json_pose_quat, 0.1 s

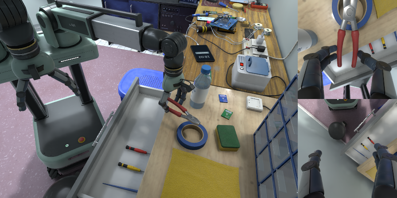R 575 56 1010, 0 0 -100, 0 100 0, 126, tips 0 -75 146, 12 74 147, -12 74 147. L 652 438 863, 11 3 -99, 26 -97 0, 47, tips 0 32 145, 12 -32 146, -12 -32 146. Camera 1044 130 1402, -62 32 -72, 46 89 0
{"right": {"position": [0.575, 0.056, 1.010], "rotation": [0.000, 0.000, 1.000, -0.001], "gripper": 0.126, "thumb": [0.000, -0.075, 0.146], "index": [0.012, 0.074, 0.147], "middle": [-0.012, 0.074, 0.147]}, "left": {"position": [0.652, 0.438, 0.863], "rotation": [0.005, -0.990, -0.131, -0.056], "gripper": 0.047, "thumb": [0.000, 0.032, 0.145], "index": [0.012, -0.032, 0.146], "middle": [-0.012, -0.032, 0.146]}}

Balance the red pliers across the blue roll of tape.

{"left": {"position": [0.707, 0.447, 0.861], "rotation": [0.009, -0.987, -0.144, -0.071], "gripper": 0.032, "thumb": [0.000, 0.005, 0.136], "index": [0.012, -0.010, 0.140], "middle": [-0.012, -0.010, 0.140]}}
